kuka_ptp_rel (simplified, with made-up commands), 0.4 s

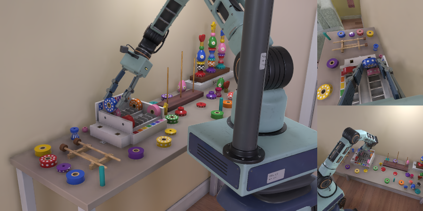R joints 5 48 8 87 40 58 39, 566 179 129, -9 62 -77, 91 37 19, 52. Torso joints 379. Base. Camera -613 630 591, 82 -44 -36, -47 -88 1

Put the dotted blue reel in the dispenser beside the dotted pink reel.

PTP_REL {A1 -0.30, A2 5.08, A3 0.26, A4 -2.39, A5 0.39, A6 -2.33, A7 -1.67}
GRIP(45.9)
